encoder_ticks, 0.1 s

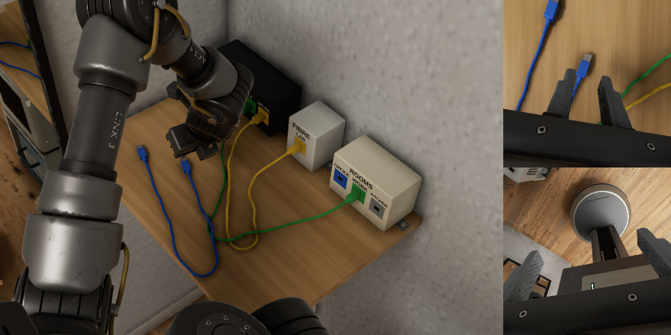R joints 154 -3 -98 101 -57 60 -151, 313 51 364, 0 0 -100, 0 -100 0, 110. L joints -12 128 -46 112 -46 -3 46, 187 749 78, -24 44 -86, 88 47 0, 28. Torso joints 726. Camera 275 -159 1002, 2 68 -73, 100 -2 2
3805,2018,934,3202,1403,2728,325,110,1910,3510,1523,3322,1529,2013,2568,28,726

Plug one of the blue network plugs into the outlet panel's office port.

3805,2017,935,3201,1402,2728,325,110,1917,3496,1505,3332,1548,1977,2538,28,726
